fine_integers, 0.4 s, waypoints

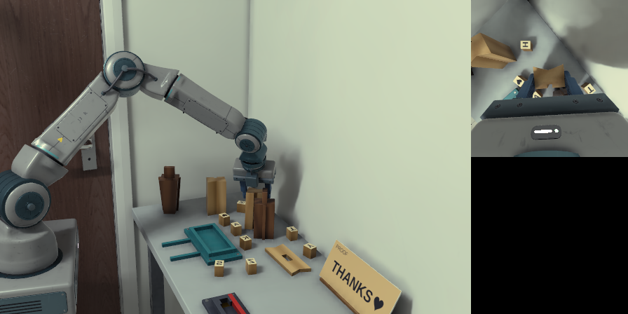R 671 137 103, 20 37 -91, 89 -46 1, 56. Camera 257 -1215 703, 24 91 -33, 97 -25 1
67090,13665,10335,-24501,-14898,-5509,5561

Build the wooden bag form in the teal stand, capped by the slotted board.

63601,14557,16382,-22969,-16772,-5170,4269
